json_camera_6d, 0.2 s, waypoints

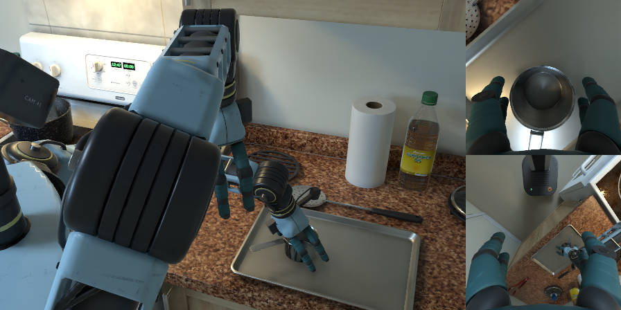R -20 38 711, 4 84 54, -39 -48 79, 112, tips 19 -66 131, 19 66 131, -19 66 131, -19 -66 131. L 158 205 1107, 37 68 63, 45 46 -76, 112, tips 19 66 131, 19 -67 131, -19 -66 131, -19 66 131. Camera 797, -4 -84 -54
{"right": {"position": [-0.020, 0.038, 0.711], "rotation": [-0.920, 0.239, -0.310, -0.389, -0.481, 0.786], "gripper": 0.112, "thumb": [0.019, -0.066, 0.131], "index": [0.019, 0.066, 0.131], "middle": [-0.019, 0.066, 0.131], "ring": [-0.019, -0.066, 0.131]}, "left": {"position": [0.158, 0.205, 1.107], "rotation": [0.811, -0.569, 0.135, 0.452, 0.464, -0.762], "gripper": 0.112, "thumb": [0.019, 0.066, 0.131], "index": [0.019, -0.067, 0.131], "middle": [-0.019, -0.066, 0.131], "ring": [-0.019, 0.066, 0.131]}}

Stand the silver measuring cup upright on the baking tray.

{"right": {"position": [-0.020, 0.038, 0.711], "rotation": [-0.920, 0.240, -0.309, -0.389, -0.482, 0.785], "gripper": 0.112, "thumb": [0.019, -0.066, 0.131], "index": [0.019, 0.066, 0.131], "middle": [-0.019, 0.066, 0.131], "ring": [-0.019, -0.066, 0.131]}, "left": {"position": [0.156, 0.201, 1.104], "rotation": [0.811, -0.569, 0.135, 0.452, 0.464, -0.762], "gripper": 0.112, "thumb": [0.019, 0.066, 0.131], "index": [0.019, -0.066, 0.131], "middle": [-0.019, -0.067, 0.132], "ring": [-0.019, 0.066, 0.131]}}
